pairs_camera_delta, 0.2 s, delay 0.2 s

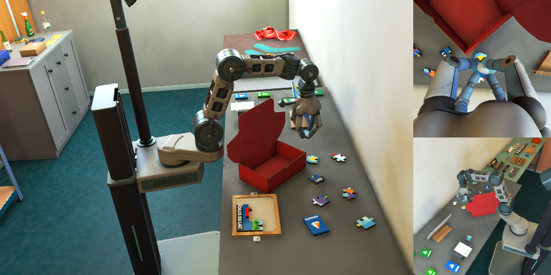R 399 -27 1655, 11 85 52, 68 -45 58, 35, tips 0 -26 158, 23 0 157, 0 28 158, -21 0 157. Base. Camera 1022, -11 -85 -52

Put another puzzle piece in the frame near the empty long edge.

position x=-46 y=+69 z=-91 rotation rx=-1.4 ry=-10.8 rz=-6.2 grip=-15 thumb thumb_x=+0 thumb_y=+5 thumb_z=-2 index index_x=-7 index_y=+0 index_z=-3 middle middle_x=+0 middle_y=-8 middle_z=-3 ring ring_x=+7 ring_y=+0 ring_z=-3 | base forward=+0 left=+0 turn_left=+0.0
